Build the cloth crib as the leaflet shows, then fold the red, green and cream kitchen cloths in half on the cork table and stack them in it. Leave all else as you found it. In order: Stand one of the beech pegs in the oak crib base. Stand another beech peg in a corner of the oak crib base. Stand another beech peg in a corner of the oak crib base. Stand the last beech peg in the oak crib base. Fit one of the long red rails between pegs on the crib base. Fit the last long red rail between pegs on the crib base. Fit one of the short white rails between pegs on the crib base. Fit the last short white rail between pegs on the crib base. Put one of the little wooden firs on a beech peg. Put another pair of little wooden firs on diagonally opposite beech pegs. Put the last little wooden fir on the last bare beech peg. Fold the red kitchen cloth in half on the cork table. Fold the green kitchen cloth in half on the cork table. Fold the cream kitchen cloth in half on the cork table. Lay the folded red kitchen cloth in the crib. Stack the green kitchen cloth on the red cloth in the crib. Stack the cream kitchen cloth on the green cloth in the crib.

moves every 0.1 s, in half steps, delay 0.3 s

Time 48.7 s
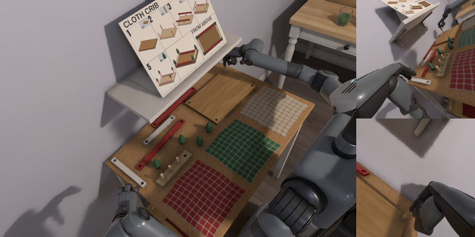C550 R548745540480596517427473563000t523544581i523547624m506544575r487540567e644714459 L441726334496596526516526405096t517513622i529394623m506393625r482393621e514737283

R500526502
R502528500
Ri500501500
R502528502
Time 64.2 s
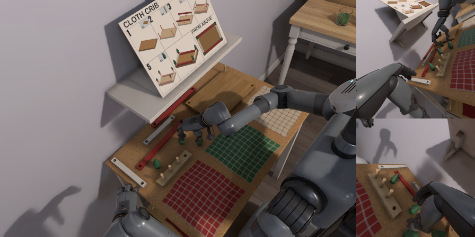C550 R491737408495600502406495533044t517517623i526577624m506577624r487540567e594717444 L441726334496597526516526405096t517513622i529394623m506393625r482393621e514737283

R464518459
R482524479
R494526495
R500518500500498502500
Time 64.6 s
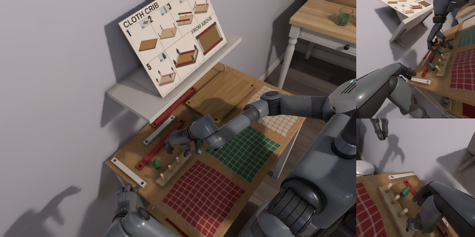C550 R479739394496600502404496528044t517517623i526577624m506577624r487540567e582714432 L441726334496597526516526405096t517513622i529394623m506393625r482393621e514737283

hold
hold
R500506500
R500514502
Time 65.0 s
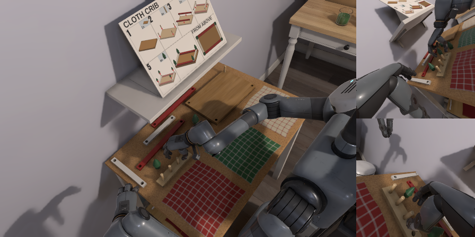C550 R477743393495600502404495527044t517517623i526577624m506577624r487540567e580715430 L441726334496597526516526405096t517513622i529394623m506393625r482393621e514737283

R500524502
R500530502
R500532500e506508501
R500530500
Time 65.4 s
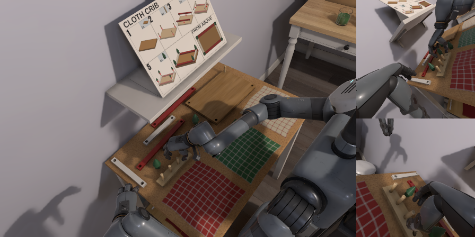C550 R477745393495600502404495527044t517517623i526577624m506577624r487540567e581716430 L441726334496597526516526405096t517513622i529394623m506393625r482393621e514737283

R500524502
R502518500
hold
R500502500
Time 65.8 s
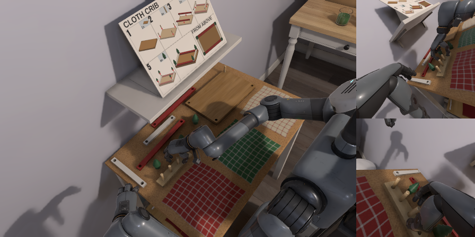C550 R477752393495600502404495527044t517517623i526577624m506577624r487540567e582718430 L441726334496597526516526405096t517513622i529394623m506393625r482393621e514738283

hold
hold
Rt500503500i500498500m500498500
Rt500505500i500496500m500496500
hold
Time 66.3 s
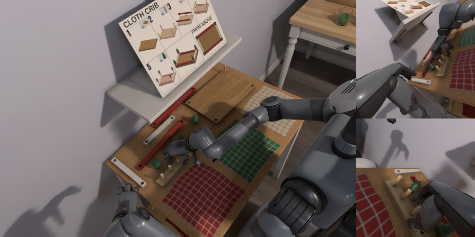C550 R477754393495600502404495527044t517517623i526577624m506577624r487540567e582719429 L441726334496597526516526405096t517513622i529394623m506393625r482393621e514737283

Rt500504500i500496500m500496500
Rt500504500i500497500m500496500
Ri500496500m500496500
Rt500503500m500496500
Rt500504500i500497500m500496500
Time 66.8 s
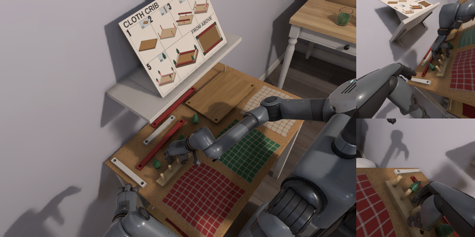C550 R477754393495600502404495527034t517522623i526572624m506572624r487540567e582719429 L441726334496597526516526405096t517513622i529394623m506393625r482393621e514737283

Ri500497500m500496500
Rt500504500i500497500m500496500
Rt500504500i500497500m500496500
Rt500504500i500497500m500496500
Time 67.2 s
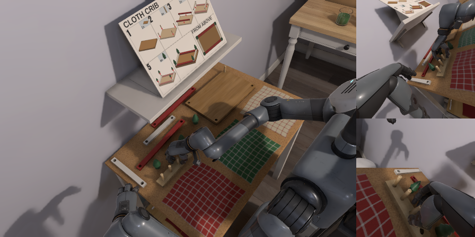C550 R477754393495600502404495527024t517527623i525568624m506566624r487540567e582719429 L441726334496597526516526405096t517513622i529394623m506393625r482393621e514737283

Rt500504500i500497500m500496500
Rt500504500i500497500m500496500
Rt500504500i500497500m500496500
Rt500504500i500497500m500496500
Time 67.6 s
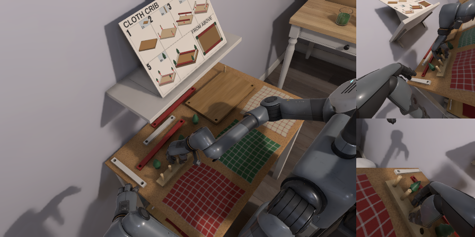C550 R477754393495600502404495527015t517531623i525564624m506561624r487540567e582719429 L441726334496597526516526405096t517513622i529394623m506393625r482393621e514737283

Rt500504500i500496500m500496500
Rt500499500m500501500
Ri500496500m500501500
Ri500496500
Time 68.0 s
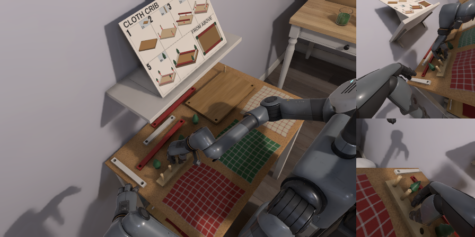C550 R477754393495600502404495527008t517535624i525561624m506558624r487540567e582719429 L441726334496597526516526405096t517513622i529394623m506393625r482393621e514737283

Ri500496500
Ri500496500
Ri500496500
Rt501507498i500498499m500497499r500500499
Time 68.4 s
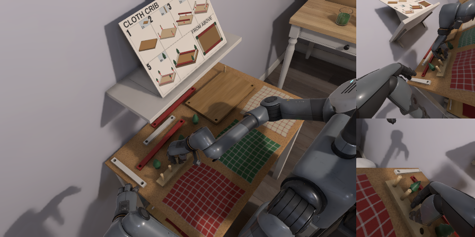C550 R477754393495600502404495527007t517533624i524556624m506559624r487540567e582719429 L441726334496597526516526405096t517513622i529394623m506393625r482393621e514737283

R500494500t501510497i500498498m500495498r500500497
R502486500
R502478500t500509498i500497499m500495498r500500497
R500472502t500510497i500496499m500494497r500500497
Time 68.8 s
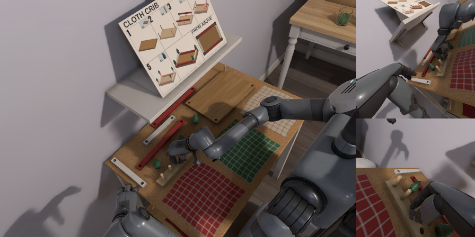C550 R477753393495600502404495527003t517536623i524553624m506558624r487540565e582719429 L441726334496597526516526405096t517513622i529394623m506393625r482393621e514738283

R500464500t500511497m500493497r500500497
R500456500i500496499m500492497r500500497
R500452500r500500497
R502456500
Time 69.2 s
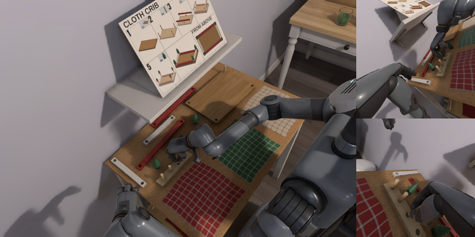C550 R477748393495600502404495527001t517537623i524552623m506558624r487540561e581717430 L441726334496597526516526405096t517513622i529394623m506393625r482393621e514737283

R502462500r500501498
R500468500
R500474500e494484503
R500482498m500492496r500501499e496484504
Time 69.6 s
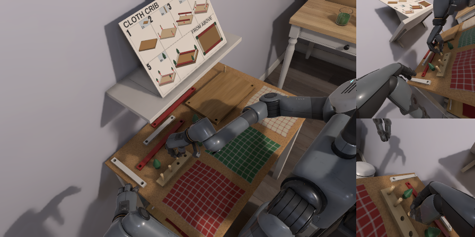C550 R477738393495600502404495527000t517537623i524551624m506558625r487540558e580713430 L441726334496597526516526405096t517513622i529394623m506393625r482393621e514737283

R500490500e498492502
hold
hold
hold
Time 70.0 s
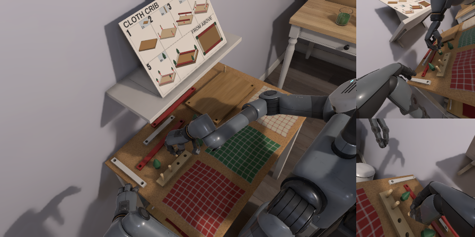C550 R477734393495600502404495527000t517537623i524551623m506558625r487542557e579711431 L441726334496597526516526405096t517513622i529394623m506393625r482393621e514737283

R509500511500502500500
R520500524500504500500
R532500541500506500500
R540500551500508500500
R547500562500510500500
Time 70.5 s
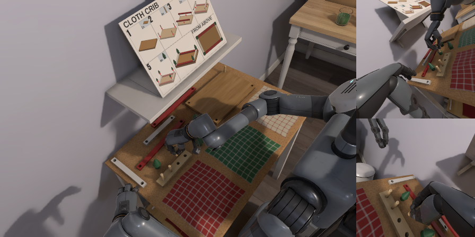C550 R478734394495600502404495528000t517537623i524551623m506558624r487542557e580711431 L441726334496597526516526405096t517513622i529394623m506393625r482393621e514737283

R550500566500510500500t500513495m500491495r500501499
R554500570500510500500t501515494i500496498m500490495
R554500570500510498500t501516494i500495498m500489495e556508541
R554502570500510498500m500488494e558504539
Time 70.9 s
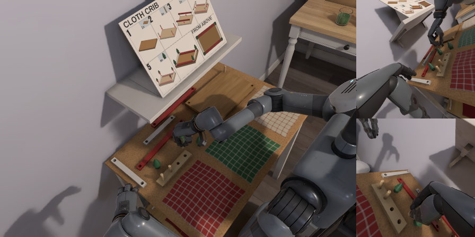C550 R487734406494600502406494534000t517537623i524551623m506558624r487542557e590716441 L441726334496596526516526405096t517513622i529394623m506393625r482393621e514737283

R552500570500512498500i500497498
R552502570500512500500i500498499
R550502570500510500500
R542506573500510498500
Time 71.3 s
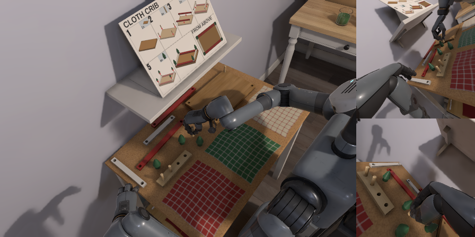C550 R499734421495600502409494541000t517538623i524549623m506558624r486543556e603718449 L441726334496596526516526405096t517513622i529394623m506393625r482393621e514737283

R535508575500512498500t500512496i500499500m500489495
R525512578500512500500t499509496i500501500m500490495
R517516581500512500500t499509497
R511518583500514500500e529494512
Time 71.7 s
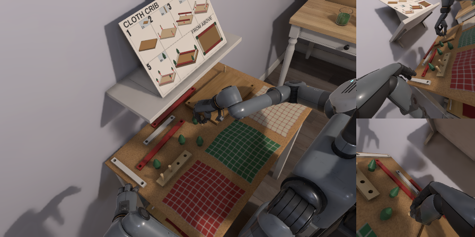C550 R508735434495600502412494547000t517539623i524550623m506558624r486543556e612719452 L441726334496596526516526405096t517513622i529394623m506393625r482393621e514737283

R507522584502514500500t500511496
R499520580502512500500t500510497
R491520577500512500500
R476518570500510500500
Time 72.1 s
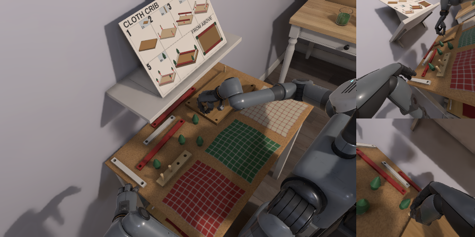C550 R512738451495600503417495555000t517538623i524550623m506558624r486543556e620719455 L441726334496597526516526405096t517513622i529394623m506393625r482393621e514737283

R461518562500508500500t500511496m500489495
R446516555t500513495i500499500m500488494
R436514548502504502500t500515495i500498500
R441512537502504502500t500515494m500487493
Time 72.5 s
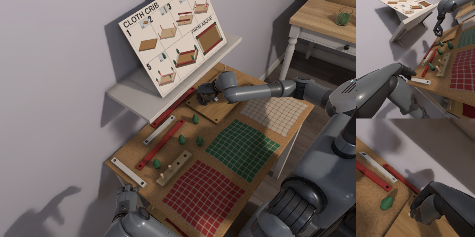C550 R510743468496600503422495562000t517538623i524550623m506558624r486543556e620718456 L441726334496597526516526405096t517513622i529394623m506393625r482393621e514737283

R452510528
R468506521
R477504514
R487502507t500512496i500500499m500488494
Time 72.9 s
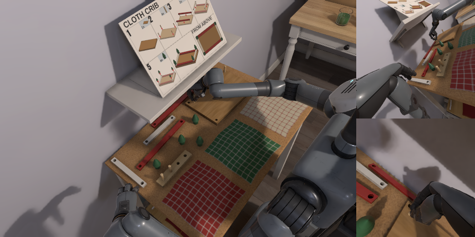C550 R497746479497600503424495565000t517539623i524550623m506558624r486543556e606715452 L441726334496597526516526405096t517513622i529394623m506393625r482393621e514737283

R492500503t500509497i500502500m500489495
hold
R498500500500502500500
hold
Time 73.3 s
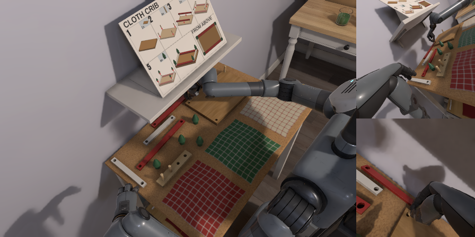C550 R493747482496600503424495565000t517539623i524550623m506558624r486543556e602713451 L441726334496597526516526405096t517513622i529394623m506393625r482393621e514737283

hold
hold
R502502500
R502504500
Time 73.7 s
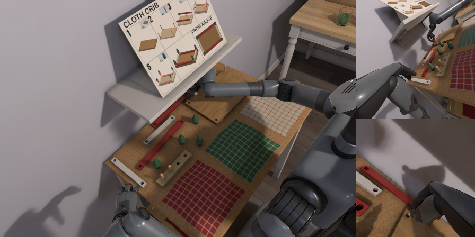C550 R492747482496600504425495566000t517538623i524551623m506558624r486543556e602713450 L441726334496597526516526405096t517513622i529394623m506393625r482393621e514737283

R502506500
R500508500
R500512500
R500512500
R500512500
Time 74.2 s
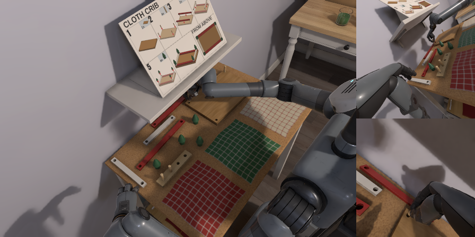C550 R493748482496600504425495566000t517538623i524551623m506558624r486543556e602714450 L441726334496597526516526405096t517513622i529394623m506393625r482393621e514737283

R500512500e504500502
R502512500
R500508500
R500506500
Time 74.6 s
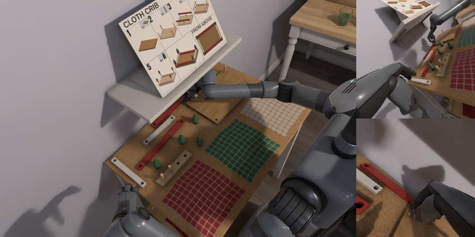C550 R493751483496600504425495566000t517538623i524551623m506558624r486543556e602715450 L441726334496597526516526405096t517513622i529394623m506393625r482393621e514737283

hold
R500502500
hold
hold
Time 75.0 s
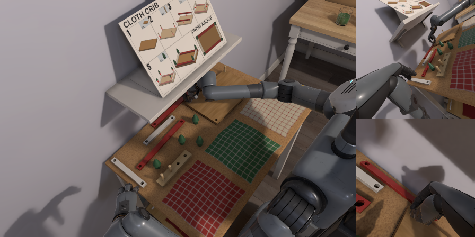C550 R493753483496600504425495566000t517538623i524551623m506558624r486543556e602715450 L441726334496597526516526405096t517513622i529394623m506393625r482393621e514738283

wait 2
R500502500
R500504500
R500506500t499510497i500501501m500488494
R500508500
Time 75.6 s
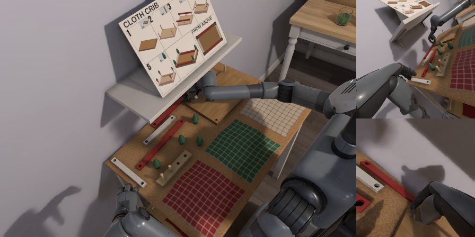C550 R493753483496600504425495566000t517538623i524551623m506558624r486543556e602715450 L441726334496597526516526405096t517513622i529394623m506393625r482393621e514738283

R500508500
R502508500
R502510500t499512495i500499500m500488494
R500512502t499514494i500498499m500488493
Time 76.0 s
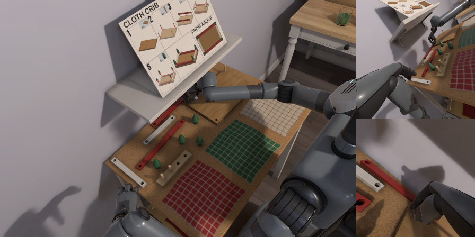C550 R493754482496600504425495566000t517538623i524551623m506558624r486543556e602715450 L441726334496597526516526405096t517513622i529394623m506393625r482393621e514738283

R500512502t500516494i500497499m500487493
Rt500516494i500498499
hold
hold
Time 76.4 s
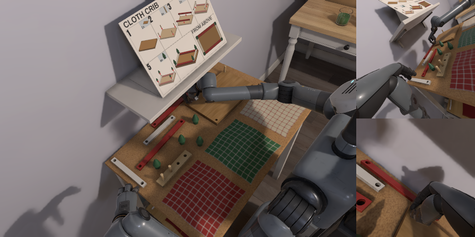C550 R493754482496600504425494566000t517538623i524550623m506557623r486543556e602716450 L441726334496596526516526405096t517513622i529394623m506393625r482393621e514738283

R502508502t500508497i500499500m500494497
R502506502t500500501i500500501m500499500
R502504502t500499500i500501500m500501500
R502502502t500499500i500502500m500501500
R500500502t500499499i500503499m500502499
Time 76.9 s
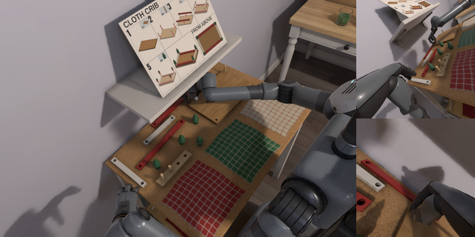C550 R493754482496600504425494566001t517537623i524551624m506558623r486543556e602716450 L441726334496596526516526405096t517513622i529394623m506393625r482393621e514738283

Rt500498500i500504500m500502500
Rt500490500i501513501m500509500r500499504
Rt500484500i502519501m500515501r500497506
Rt500486500i502518501m500513501r500498507
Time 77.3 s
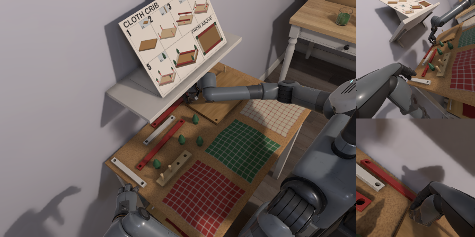C550 R493755482496600504425495566005t517535623i524553623m506561623r486543556e602716450 L441726334496597526516526405096t517513622i529394623m506393625r482393621e514738283

Rm500507501r500499506
Rr500500504
R502498500500500502500r500500503
R502488500504500506500t500498500i500502500m500501500
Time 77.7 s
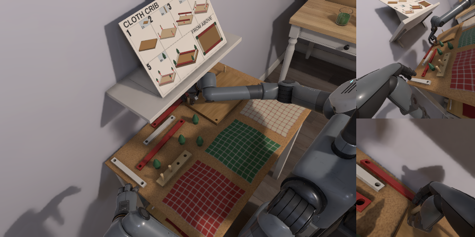C550 R493754482496600504425495566036t517520623i526572624m506574624r487540563e602716450 L441726334496597526516526405096t517513622i529394623m506393625r482393621e514738283

R502474498509500509500
R506460496511500513500
R511454491513498517500
R530460471511496513500
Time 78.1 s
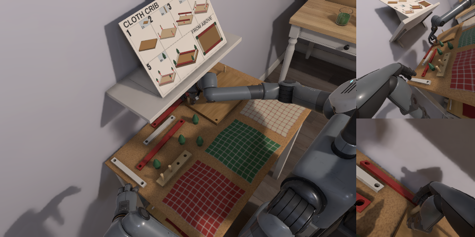C550 R493752482493599507425490565041t517518623i526575624m506576625r487540566e604716450 L441726334496597526516526405096t517513622i529394623m506393625r482393621e514738283

R548472450507494507500e560512517
R561482437502492502500
R564488428498490498500
R558490423496490496500
